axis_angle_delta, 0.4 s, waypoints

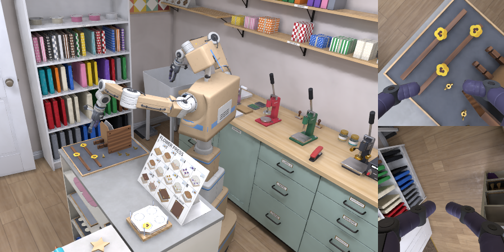R 423 -205 1191, 42 -7 -91, -69 62 -37, 12, tips 0 -15 146, 0 14 146. L 486 512 1067, 31 13 -94, 40 -92 0, 49, tips 0 33 131, 0 -32 131. Base. Camera -828 1673 2031, 44 -76 -48, -85 -52 5

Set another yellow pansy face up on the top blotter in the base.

right position: 0.0 0.0 0.0; gripper: 1.3; thumb: 0.0 0.0 0.0; index: 0.0 0.0 0.0
left position: 0.7 0.0 -16.0; rotation: 0.97 -0.23 0.02 0.4; gripper: 4.9; thumb: 0.0 0.0 0.0; index: 0.0 0.0 0.0
base: 0.0 0.0 0.0
